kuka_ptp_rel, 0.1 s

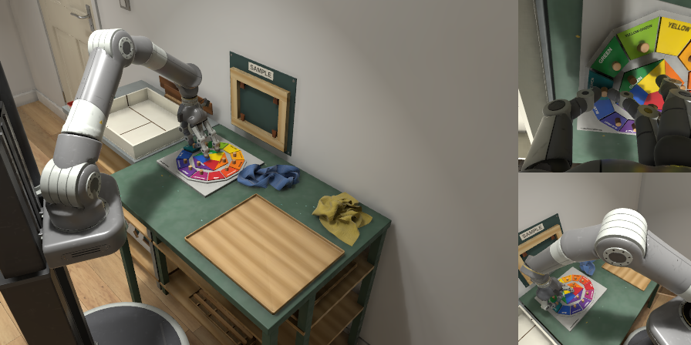R joints -59 46 -15 84 -5 60 84, 478 472 54, 1 -2 -100, 52 -85 3, 8, tips 0 -17 175, 30 95 176, 0 14 177, -30 94 176. Torso joints 721. Camera 187 -997 1009, 29 75 -60, 94 -35 2

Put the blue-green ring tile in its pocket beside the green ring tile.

PTP_REL {A1 0.05, A2 0.14, A3 0.03, A4 0.01, A5 0.09, A6 -0.18, A7 0.01}
GRIP(0.0)
